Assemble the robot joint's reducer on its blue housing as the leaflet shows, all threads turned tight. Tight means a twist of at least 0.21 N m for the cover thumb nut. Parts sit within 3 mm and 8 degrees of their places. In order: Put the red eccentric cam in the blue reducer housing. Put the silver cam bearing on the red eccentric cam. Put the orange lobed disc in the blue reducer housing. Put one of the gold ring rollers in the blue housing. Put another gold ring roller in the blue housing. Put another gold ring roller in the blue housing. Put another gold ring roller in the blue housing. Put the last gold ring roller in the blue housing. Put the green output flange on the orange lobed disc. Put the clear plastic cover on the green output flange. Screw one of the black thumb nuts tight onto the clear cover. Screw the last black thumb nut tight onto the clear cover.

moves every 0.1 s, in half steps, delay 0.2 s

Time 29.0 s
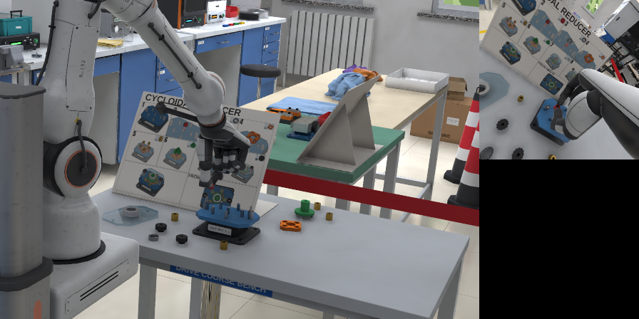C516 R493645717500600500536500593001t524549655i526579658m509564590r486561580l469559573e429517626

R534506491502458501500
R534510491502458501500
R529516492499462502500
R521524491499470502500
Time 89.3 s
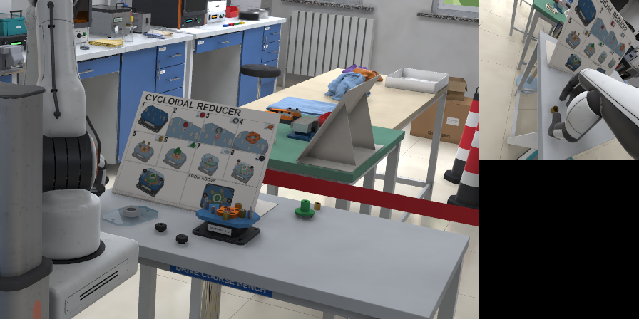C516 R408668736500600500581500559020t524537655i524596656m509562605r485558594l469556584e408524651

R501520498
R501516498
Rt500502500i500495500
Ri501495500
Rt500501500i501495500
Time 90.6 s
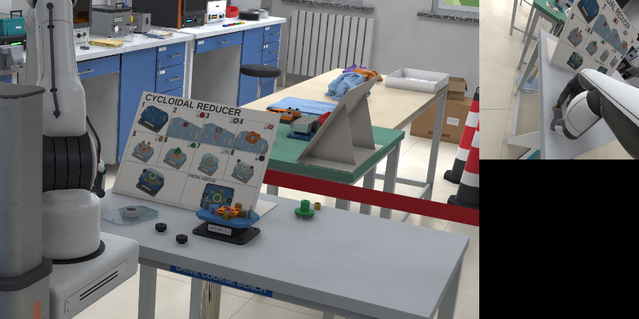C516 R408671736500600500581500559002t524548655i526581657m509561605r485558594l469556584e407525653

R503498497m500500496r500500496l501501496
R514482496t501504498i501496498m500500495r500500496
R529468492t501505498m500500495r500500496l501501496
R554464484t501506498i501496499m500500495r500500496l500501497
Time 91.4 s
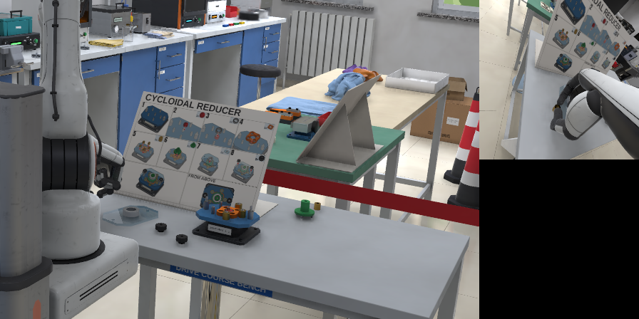C516 R422663733500600500580501560001t525549654i526580657m509562596r486558586l469558578e414521645

R614474466m500501496r500501496l500501497
R616474466
R616474466m500502498r500502498l500501498
R616474466
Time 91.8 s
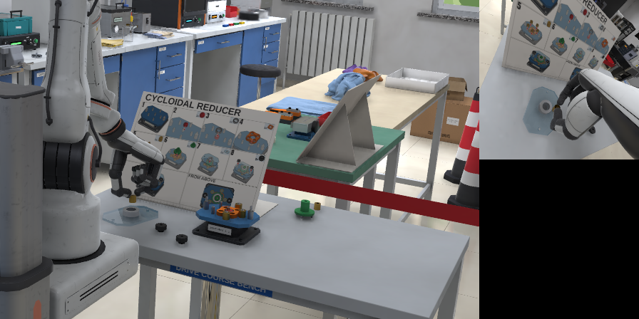C516 R447658726499600499580501560001t525549655i526580657m509562591r486559581l469559574e421518633

R614474466
R613474468
R611476469
R598480472
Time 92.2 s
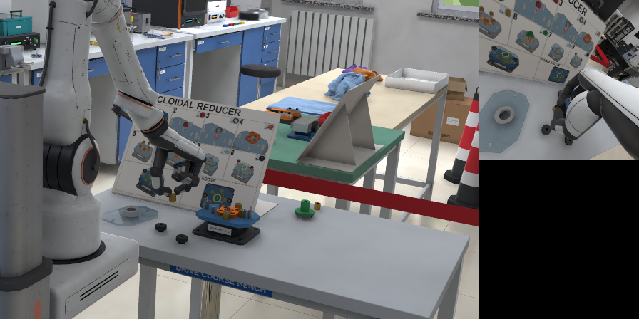C516 R472653719499600500580501560002t525549655i526580657m509564590r486561580l469560572e423517625

R579488477
R554500484
R532510490
R514506496
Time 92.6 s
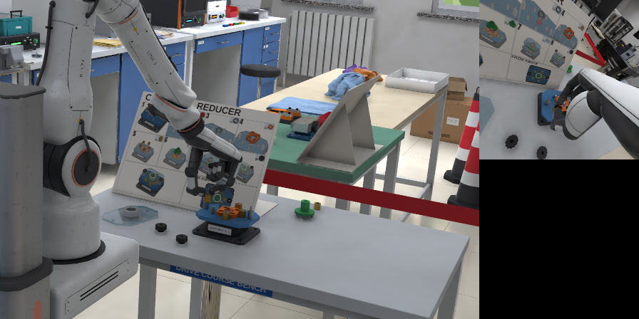C516 R492650713499600500580501560002t525549655i526580657m509564590r486561580l469560572e426517625

R504498499
Rt501506497i501495497m500500499r499501499
Rt500504498i500496498m501500500
Ri500497498m500499502r500499501l501499502
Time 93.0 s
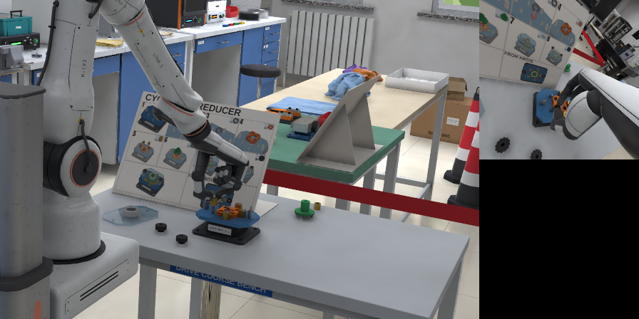C516 R495651712500600500580500559002t525549655i526580657m509564590r486561580l469560572e427517627

Rm500499504r500499503l501498503
Rm500499504r500499503l501498503
Rm500500503r500499502l501499502
hold
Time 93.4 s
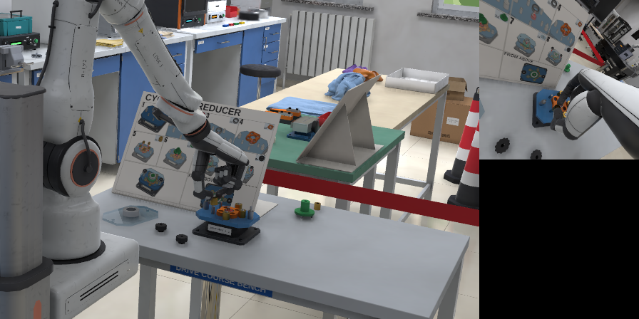C516 R495651712500600500581500559002t524549655i526580657m509563591r486560581l469559574e427517627

hold
hold
R498500499
hold
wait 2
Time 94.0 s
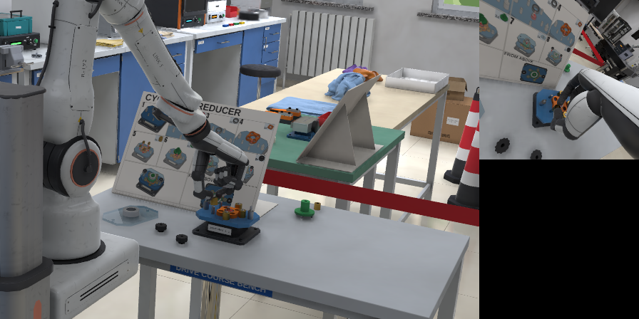C516 R495651712500600500581500559001t524549655i526580657m509563594r486559583l469558575e427517627

R501500498507500506500
R499504496513500512500
R499504496515500513500t501503498m500500501r500500501l501500501
R502502499512500508500t501504498
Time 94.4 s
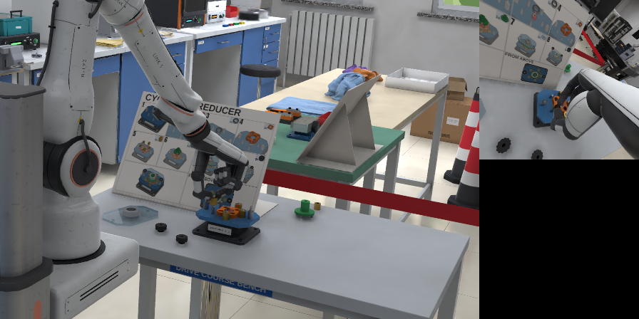C516 R495652713500600500580500559001t524549655i526580657m509563594r486559583l469558575e427517627

R502502499i501496499m500500499r500500499
R501504498t501505498i501495498r500501498l500501499
R501506498t500503499i500497499m500500498l500501498
R501510498m499500500l500500499
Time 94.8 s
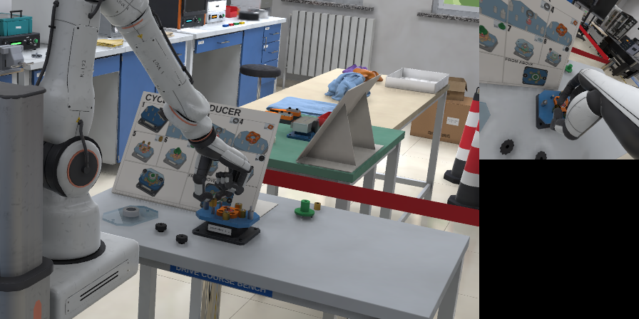C516 R495653713493599510580500559001t525549655i526580657m509563594r486559584l470557576e428517626

R501512498m500500501r500500501l501500501
R502510501t501504498
R500510500
R500510500
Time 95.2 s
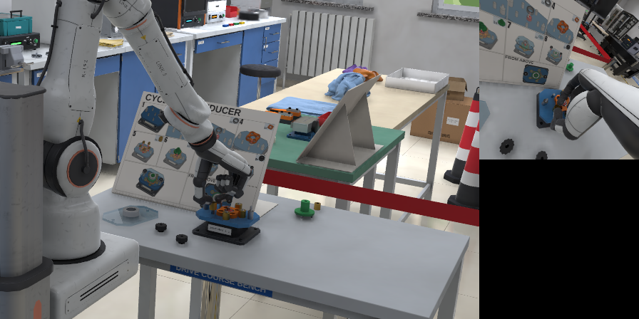C516 R495655713492599509580501560001t524549655i526580657m509563593r486560583l469558575e430517628

R500510500i501496498r500500499l500500499e504502507
R499508502t501506498i501495498m500501498r499500498l500500498
R499510502i501494497m500501497r499501497
R498516501t501507497m500501497r499501497l500501498
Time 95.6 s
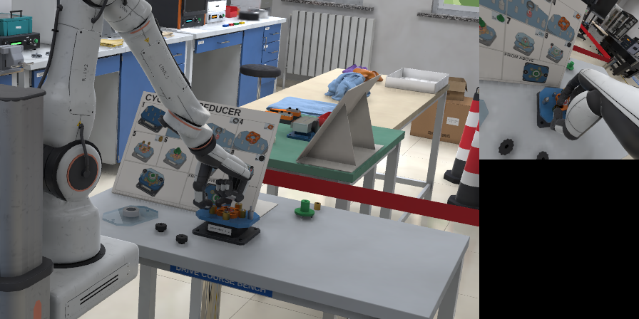C516 R495656712493599509580500559001t525549655i526580657m509563594r486560584l470558576e430519628

R499504502502500499500m500500498l500501498
Rm500500498r500501498
hold
hold
